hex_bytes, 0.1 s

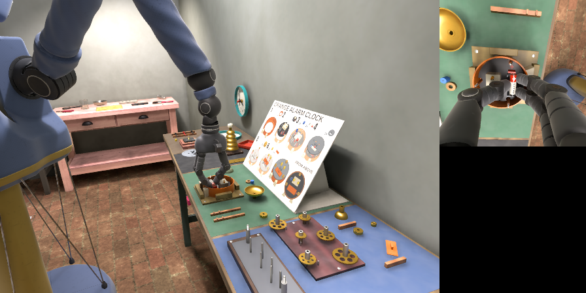R -51 427 911, -3 100 -1, -95 -3 -31, 8, tips 0 -15 177, 15 15 178, -15 16 179. Base. Camera 1281, -2 32 95, 100 6 0

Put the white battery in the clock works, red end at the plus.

800800800800800800EBA8007F1802800800800800814805800800800
